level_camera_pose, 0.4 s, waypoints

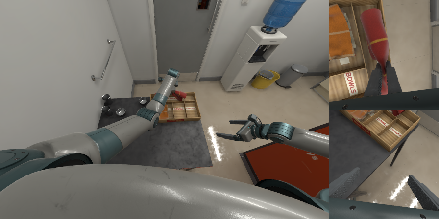R 380 644 271, -34 84 43, 79 0 62, 126. L 48 718 633, -1 96 27, -5 -27 96, 12. Base. Head 7 57. Camera 1625, 0 84 54, 100 0 0
R595661318466584543579500562126 L512680408499596527495473596012 B500500500 E500500

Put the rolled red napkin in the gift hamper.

L512679408499596528495472596009
